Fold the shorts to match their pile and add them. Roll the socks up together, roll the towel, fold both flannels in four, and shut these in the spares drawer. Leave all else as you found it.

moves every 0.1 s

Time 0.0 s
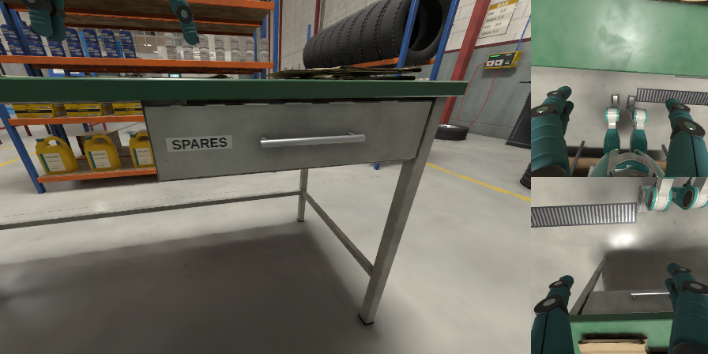C524 R564479305500600500403500476126t500425646i512574647m488574647e627444270 L458485318500600500597500524126t500575645i512426647m488426647e396439278 E486524

hold
R500498500 L500498500
R500495500e500497500 L500494500e500500501
R500490499e500492500 L500489500e501499502
R500485499e500487499 L500485500e501494501
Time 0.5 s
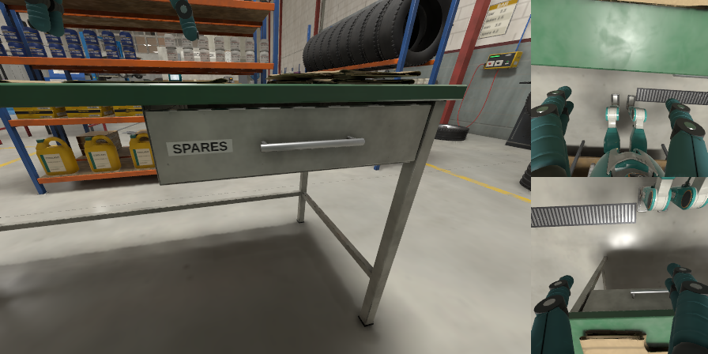C524 R564478305500600501403500476126t500425646i512574647m488574647e627445270 L458484318500600500597500524126t500575645i512426647m488426647e396441278 E486524

R500481500e499484500 L500481499e502490500
R500478500e499484501 L501478499501500500500e502488500
R499480500e499484500 L500480500e502488500
R500484500e500484498 L500484501e502488500
R500485500500500500500e501484498 L500485500e502487499
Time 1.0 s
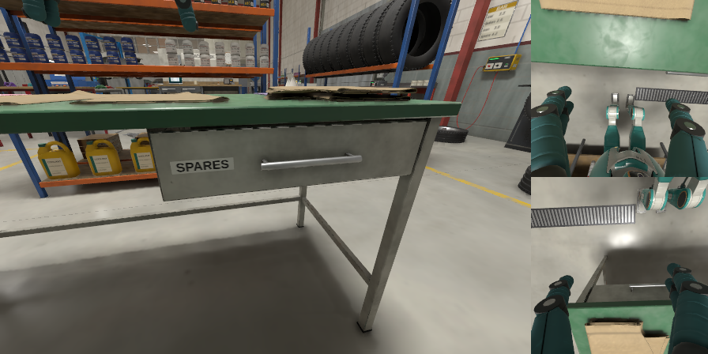C524 R564476305500600500403500476126t500425646i512574647m488574647e626444269 L458482318500600501597499524126t500575645i512426647m488426647e397443277 E486524

R500484500e501484498 L500484500e502486499
R500483500e500483498 L500483500e502486499
R500483500e500483498 L500483500e502485499
R499485500e500483498 L500484500e502486499
R499484500501500501500e500482497 L500483500e502485499
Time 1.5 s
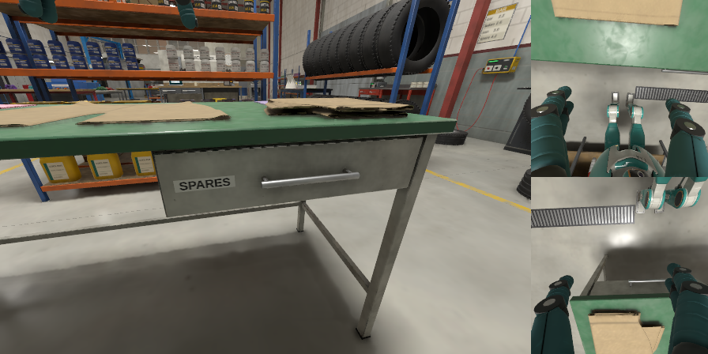C524 R564476304500600501403500476126t500425646i512574647m488574647e626443268 L458481317500600501597500524126t500575645i512426647m488426647e398444276 E486524

R500483500e501481497 L500482500e502484498
R501481500e500479497 L500481500e502483498
R500481500e499477497 L500481500e502481497
R500480500e499476497 L500480500e502480497
R500480500e499475496 L500480499e502480496
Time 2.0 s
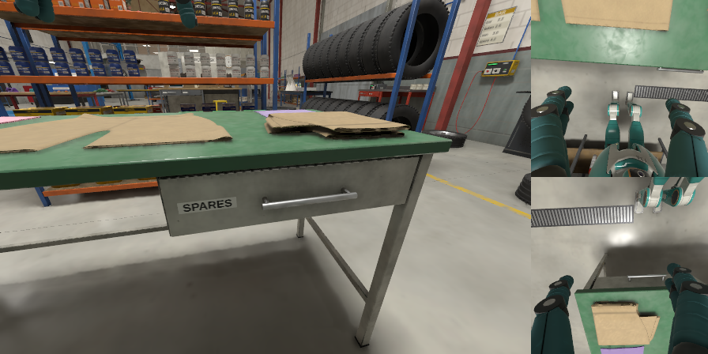C524 R565476303499600501403500476126t500425646i512574647m488574647e626443264 L458481315500600501597500524126t500575645i512426647m488426647e400445273 E486524

R500479499e499473495 L500479499501500500500e502479496
R500477499e499471494 L500476500e503477495
R500477500501499500500e499469492 L500477500e504476494
R500478500e499467490 L500478500e504475493
R500477499e498464489 L500477499e505475492
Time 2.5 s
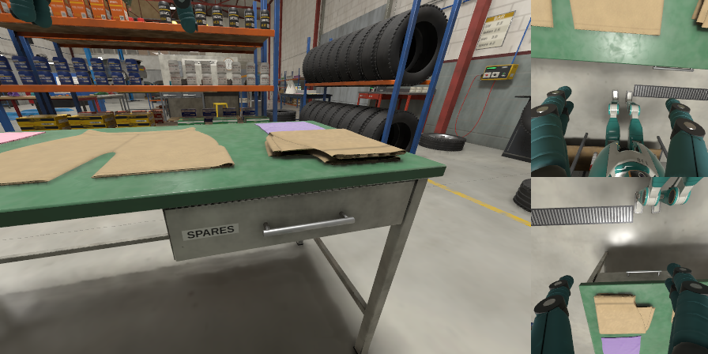C524 R565478300499600502403500475126t500425646i512574647m488574647e626441259 L459483313500600502597499524126t500575645i512426647m488426647e402447268 E486524

R500478499e497462488 L500477499e506475491
R500478500e495459486 L500479500e507475490
R500481500e494459486 L500482500e508477490
R500485501500500500500e492458485 L500487500e509480489
R500491501499500500500e489459485 L500492501499500500500e510484489
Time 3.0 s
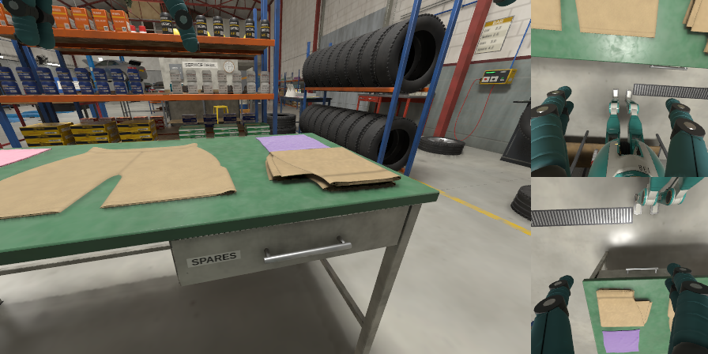C524 R566484299500600502403500475126t500425646i512574647m488574647e623435250 L459489312500600502597499524126t500575645i512426647m488426647e407450261 E486524

R499496502499500500500e490472491 L499499502e508493494
R499502502499500500500e494489498 L499504502499500500500
L500504501
hold
hold
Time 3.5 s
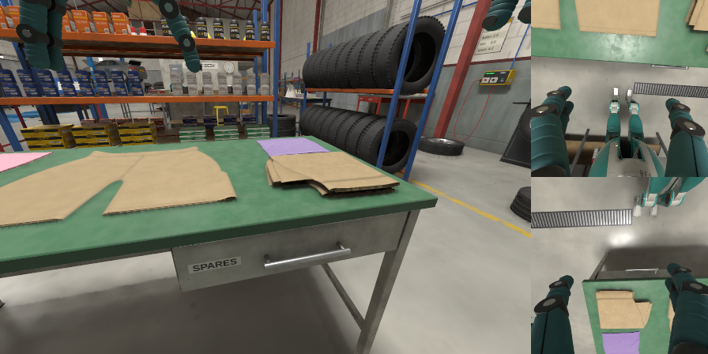C524 R565487300500600500403500475126t500425646i512574647m488574647e620430248 L459493312500600500597500524126t500575645i512426647m488426647e409452260 E486524

hold
E503502
E519515
E541532
E556543
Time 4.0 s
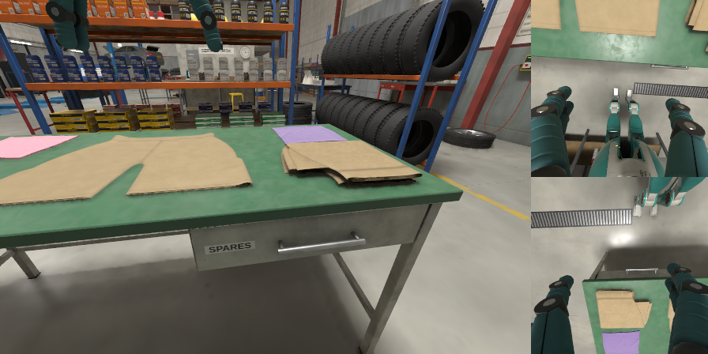C528 R573485292500600500401500486126t500425646i512574647m488574647e622428235 L469491316500600500599500514126t500575645i512426647m488426647e413450269 E492528

E550538
hold
hold
hold
hold
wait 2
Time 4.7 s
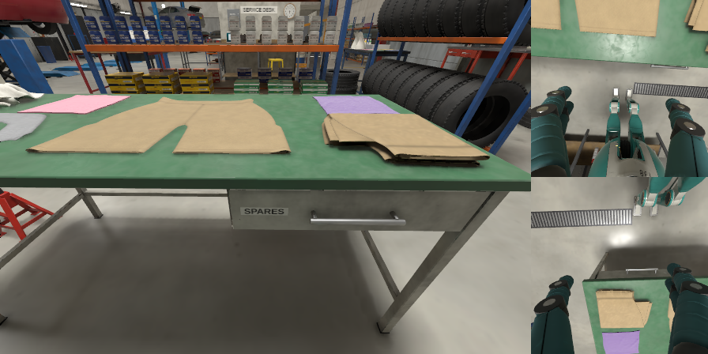C534 R582481282500600500400500500126t500425646i512574647m488574647e623425218 L482488320500600500600500500126t500575645i512426647m488426647e420447281 E500534

hold
E508499
E532497
E565495
E593492
E606491
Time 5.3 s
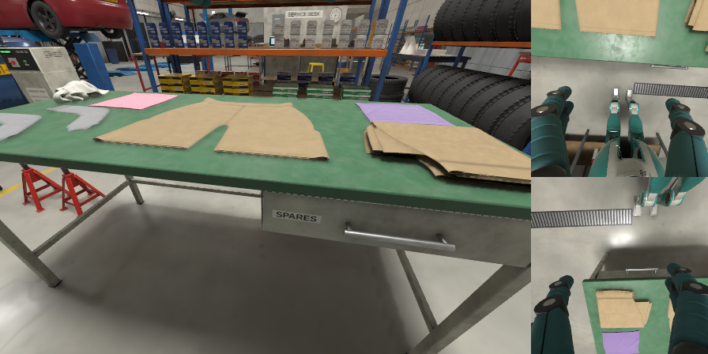C533 R593482261500600500402500522126t500425646i512574647m488574647e619425190 L504488321500600500597500478126t500575645i512426647m488426647e435447297 E513533

E599492
E572494
hold
hold
hold
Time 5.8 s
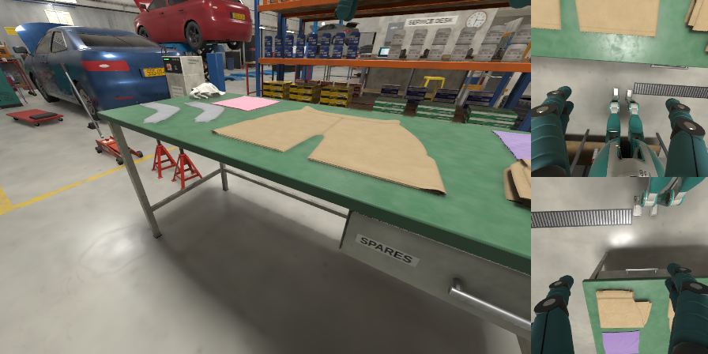C531 R601483225500600500417500556126t500425646i512574647m488574647e599426149 L539489312500600500583500444126t500575645i512426647m488426647e466448315 E534532

hold
hold
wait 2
B502499502
B508496507
L501500501 B518493514
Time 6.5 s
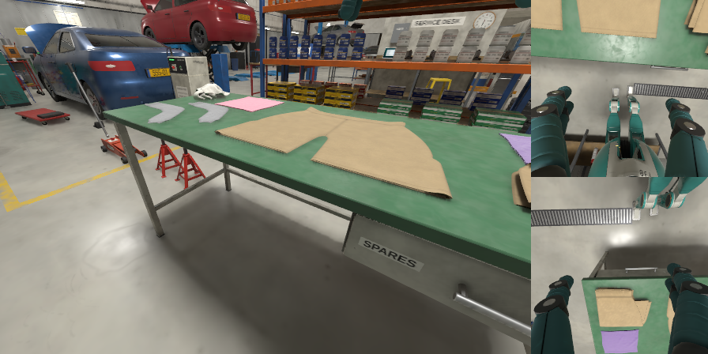C531 R601483224501600501417500556126t500425646i512574647m488574647e598426148 L540489312501600500583500444126t500575645i512426647m488426647e467448315 E534531

B528489522
R504502503 B536486529
R503501502 B543483535
B549481539
B555479543
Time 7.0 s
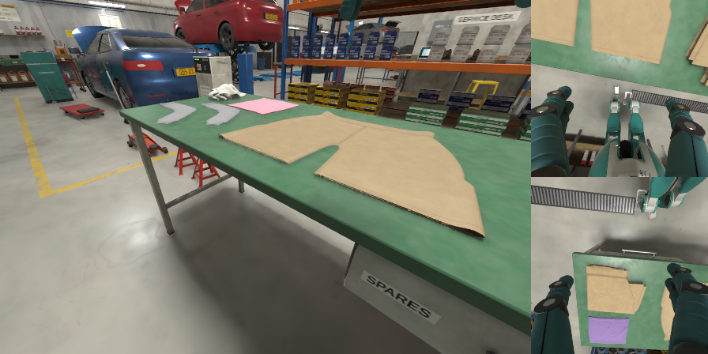C531 R601483224500600501417500556126t500425646i512574647m488574647e595426145 L540489312501600500583500444126t500575645i512426647m488426647e466448314 E534531

B559478547
B561478549
B563477550
B562477549
B560478548
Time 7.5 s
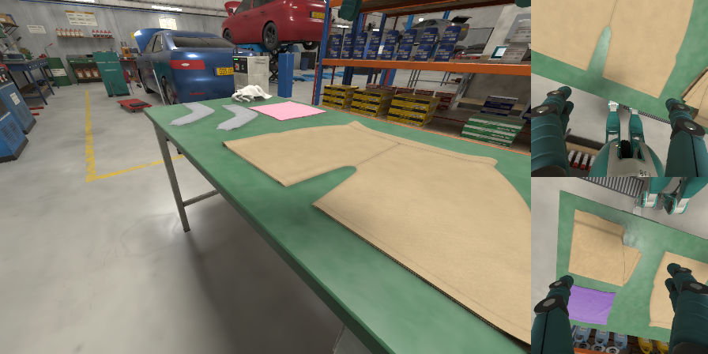C531 R601483224500600500417500556126t500425646i512574647m488574647e594426145 L540489312500600500583500444126t500575645i512426647m488426647e466448313 E534531

B556479546
B552480542
B547482538
B540485532
B531488525
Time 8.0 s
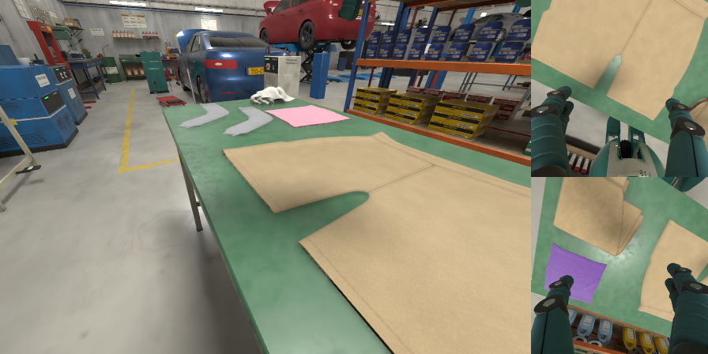C531 R601483224500600500417500556126t500425646i512574647m488574647e596426146 L540489312500600500583500444126t500575645i512426647m488426647e466448314 E534531

B522491518
B513494511
hold
hold
hold
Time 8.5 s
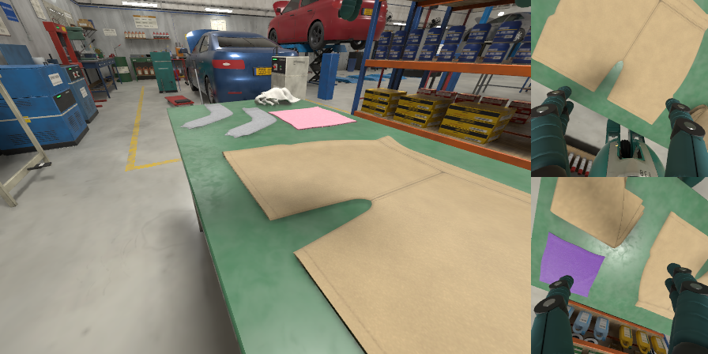C531 R601483224500600500417500556126t500425646i512574647m488574647e598426149 L540489312500600500583500444126t500575645i512426647m488426647e467448315 E534531

hold
hold
hold
hold
hold
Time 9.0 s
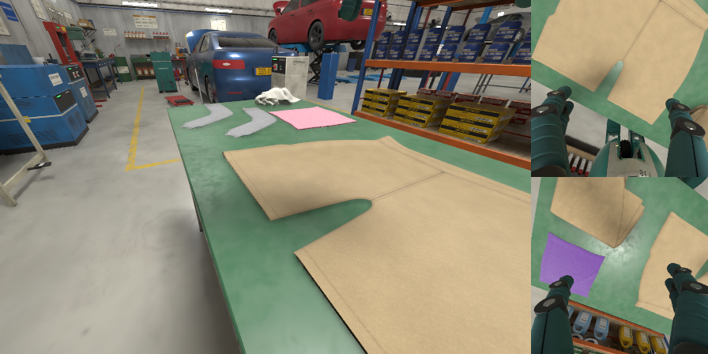C531 R601483224500600500417500556126t500425646i512574647m488574647e598426148 L540489312500600500583500444126t500575645i512426647m488426647e467448315 E534531

E497500
E479502
E449505
E417507
E397509
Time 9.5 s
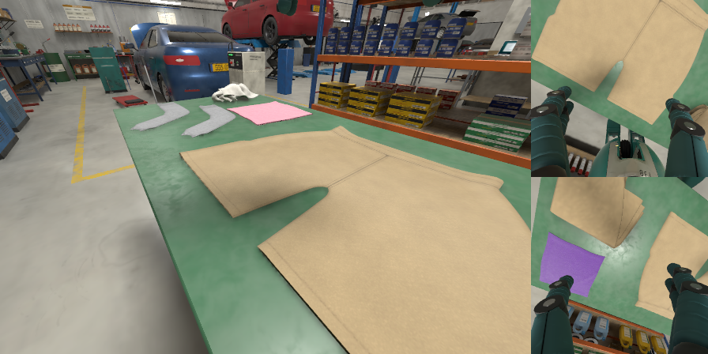C533 R598482248500600501406500535126t500425646i512574647m488574647e613426174 L517488319500600500594500465126t500575645i512426647m488426647e446447305 E521533

E396509
E416507
E448504
hold
hold
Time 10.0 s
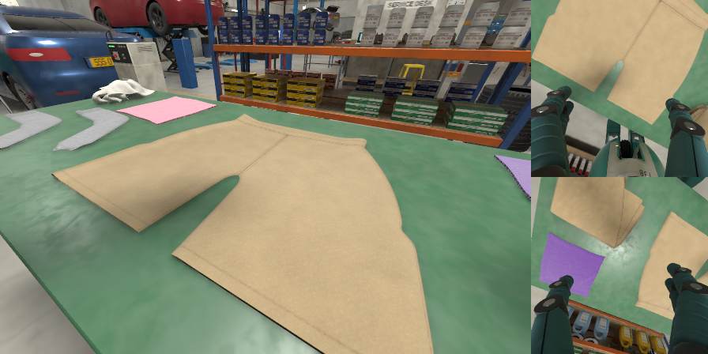C534 R583481281500600501400500500126t500425646i512574647m488574647e623425217 L483488320500600500600500499126t500575645i512426647m488426647e421447281 E500534

hold
hold
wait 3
R502500501500501500500
R505499502501502501500
R509497504502504502500
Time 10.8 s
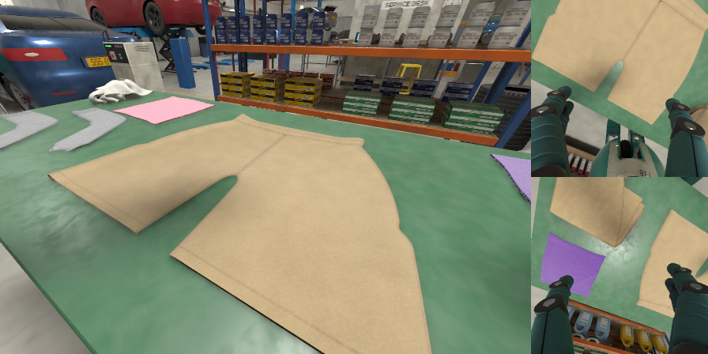C534 R584481282499600502400499502126t500425646i512574647m488574647e624425217 L482488320500600500600500500126t500575645i512426647m488426647e420447281 E500534

R514496506503506502500
R519496508504508503500e508508491
R523496509505510504500e509510489
R527496510505512505500e511514489
R530498510505514506500e513519490
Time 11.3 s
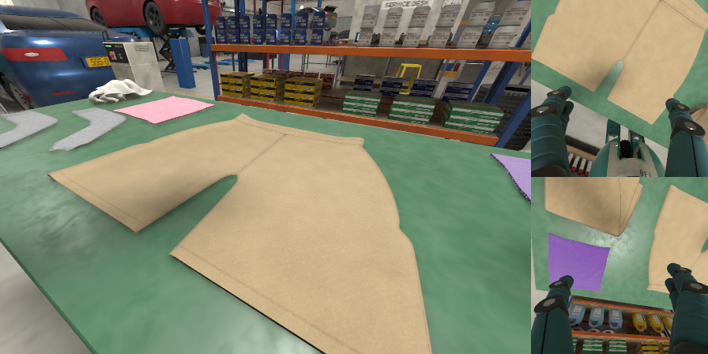C534 R596478287492599511403490520126t500425646i512574647m488574647e628431213 L482487320500600500600500500126t500575645i512426647m488426647e420447281 E500534

R533500511505515507500e514522490
R535505512505515508500
R535510512504515509500
R533514513504515510500e514533498
R530520515503515510500e513539503 L500500500
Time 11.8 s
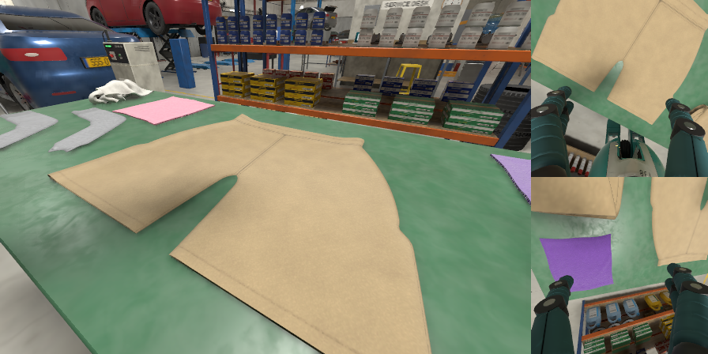C534 R615483294480595523416471545126t500425646i512574647m488574647e636445209 L482488320500600500600500500126t500575645i512426647m488426647e420447281 E500534

R526527519501515511500e510541510
R520532521499513512500e506539514 Le501501501
R512537523498511511500e502538519
R502539527497510510500e499537524
R493542529495508510500e494537530
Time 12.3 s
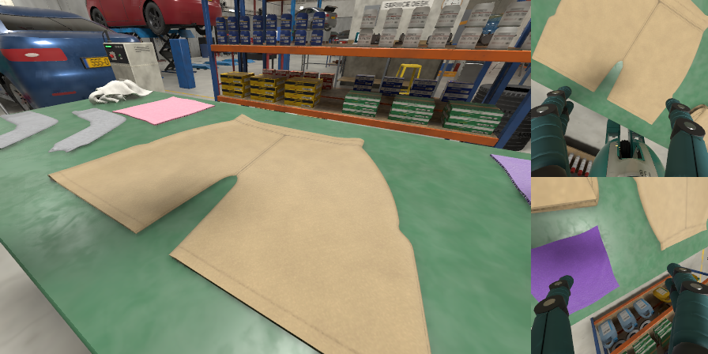C534 R622502307465590526437457564126t500425646i512574647m488574647e638466218 L482488320500600500600500500126t500575645i512426647m488426647e420446281 E500534

R484544532494506509500e490534535
R475537535495504506500e486525538
R466541534493502504500e481525542
R460532535493500502500e477518543
R455528534493498500500e473512545
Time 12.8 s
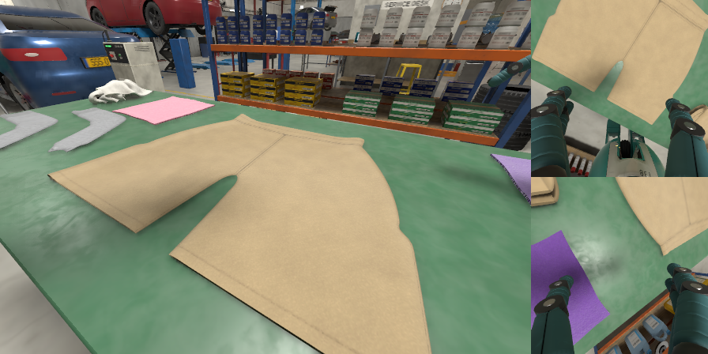C534 R605523326457589515444460572126t500425646i512574647m488574647e629482241 L482487320500600500600500500126t500575645i512426647m488426647e420447281 E500534

R452525532494497497500e470507543
R451517530495497495500e467501541
R452512527496496494500e466497539
R455509524497496492500e466494535
R457504523498496491500e466491532
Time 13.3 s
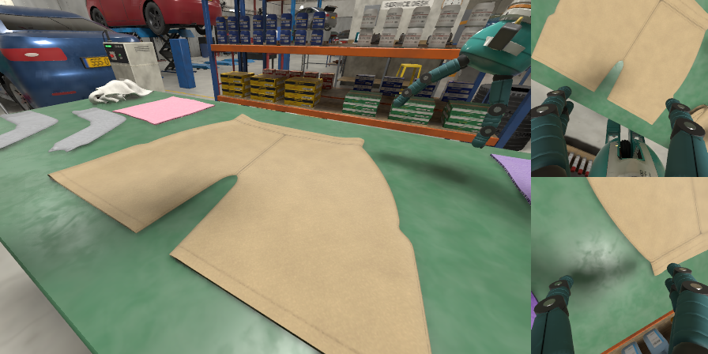C534 R580531341466594504435473571126t500425646i512574647m488574647e610482264 L482488320500600500600500500126t500575645i512426647m488426647e420447281 E500534

R461497521499496490500e466487528
R466497517500496490500e468487524
R470494515501497491500e471487519
R475492514502497491500e473487516
R479492511502497492500e476488512
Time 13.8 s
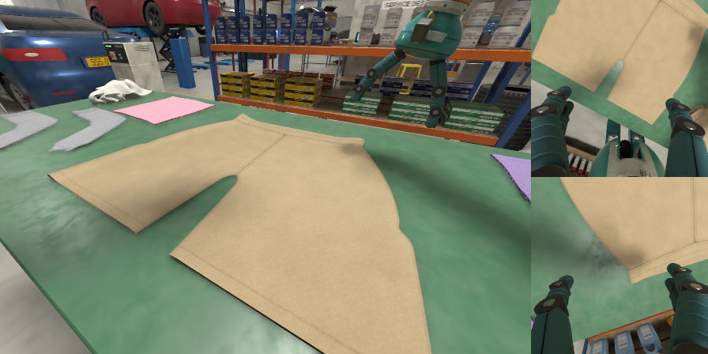C534 R563528351483598503427485567126t500425646i512574647m488574647e593475276 L482488320500600500600500500126t500575645i512426647m488426647e420447281 E500534

R483492509502498493500e480489509
R487494507502499494500e485491507
R491496505501499495500
R495496504
R498498502501500499500
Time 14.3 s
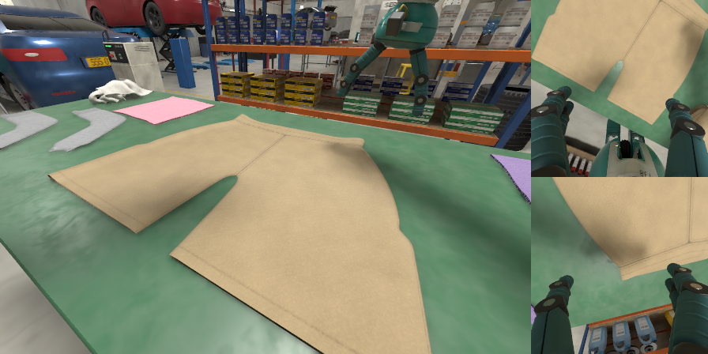C534 R558526354491600504425490565126t500425646i512574647m488574647e585471280 L482488320500600500600500500126t500575645i512426647m488426647e420447281 E500534

hold
hold
hold
Rt500501500i500499500m500499500 L507503493500501500500t500498500i500502500m500502500
R500500501t500510500i500490500m500490500 L515506486500503500500t500490500i500510500m500510500
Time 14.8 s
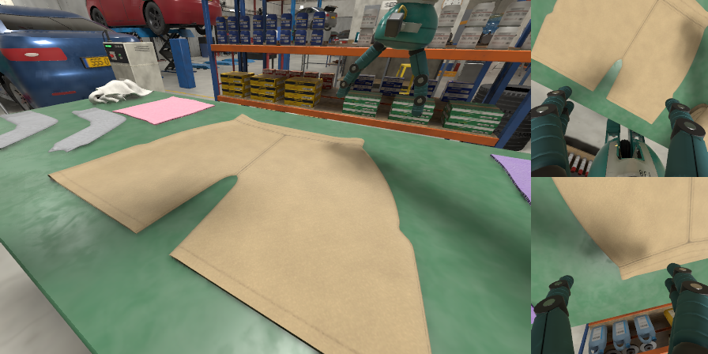C534 R558526354492600505425490565126t500426646i512573647m488573647e585471280 L484489318500600500600500499126t500574646i512427647m488427647e421447281 E500534

Rt500512500i500488500m500488500 L519507483500504500500t500488500i500512500m500512500
R500501501t500511500i500489500m500489500 L520508481500504500500t500489500i500511500m500511500
R500502501t500508499i500490499m500490499 L520510480500504500500t500492500i500511500m500511500
R499503501t500507500i500489500m500489500 L520511480500504500500t500494500i500511500m500511500
R500503501t500506500i500489500m500489500 L521512480499504500500t500494500i500511500m500511500
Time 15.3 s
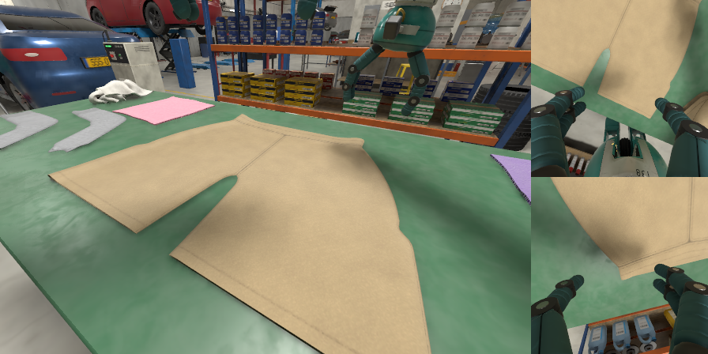C534 R558527354491600505425490565096t500442646i512554647m488555647e584471280 L495494307500600501600500491096t500559646i512446647m488446647e425449283 E500534

R500503501t500506500i500488500m500488500 L521513479499505500500t500494500i500511500m500511500
R500504502t500507500i500489500m500489500 L521515478500505500500t500493500i500511500m500511500
R500505502t500508500i500489500m500489500 L521516478500505499500t500493500i500511500m500511500
R500505502t500508500i500495500m500495500 L521517478500505499500t500492500i500504500m500504500
R500505502t500508500i500495500m500495500 L521518478500505500500t500491500i500505500m500505500
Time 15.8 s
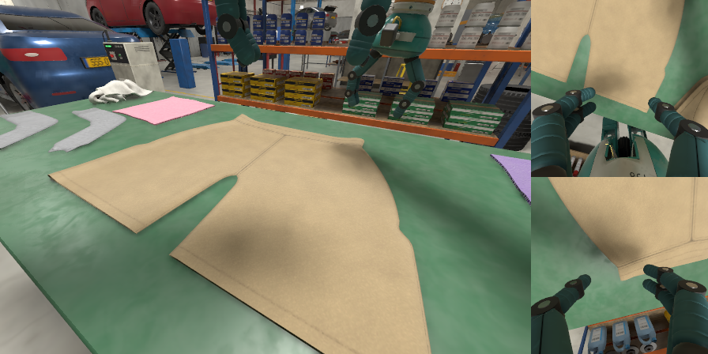C534 R558529355491600505425490565072t500452646i512541647m488541647e583472281 L507503295500600500598500481073t500549646i512459647m488459647e432453284 E500534

R500506502t500509500 L520519478500505500500t500491500
R500506502t500498500i500499500m500499500 L519520479500505500500t500501500i500501500m500501500
R500506502t500505499i500493499m500493499 L519521479499505500500t500497499i500506499m500506499
R500507502t500503500i500499500m500499500 L518521479499505500500i500501500m500501500
R500507502 L517521480500506499500i500501500m500501500
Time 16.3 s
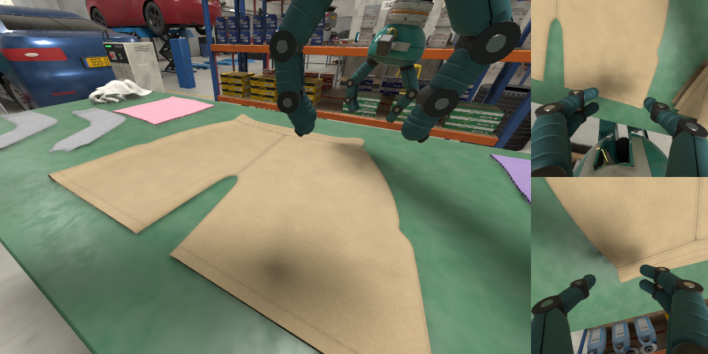C534 R558533357491600505425490565061t500459646i512536646m488536646e580474281 L517514283500600500596500472062t500543645i512463647m488463647e442459285 E500534

R500507502t500503500i500499500m500499500 L516521480500506499500t500498500i500501500m500501500
R499507502i500501500m500501500 L515521481500505500500t500491499i500507499m500507499
R499507502 L515522482500505500500t500497500i500499500m500499500
R500507503 L514522483500505500500i500498500m500498500
R500508503 L512522484500505500500
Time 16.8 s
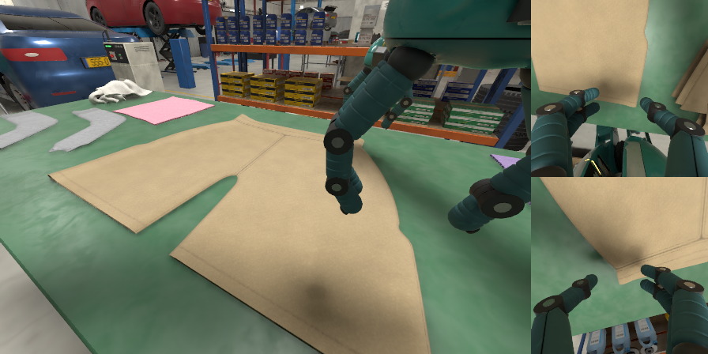C534 R558537358491600505425490565060t500460645i512537647m488537647e577476282 L525526273500600500593500462057t500538645i512463646m488463646e451465285 E500534

R499508502 L511523485500505499500
R500508502 L510524486500505499500
R500509503 L509523486500505500500
R499509503 L508522488500505500500
R499508502 L507521489500505500500
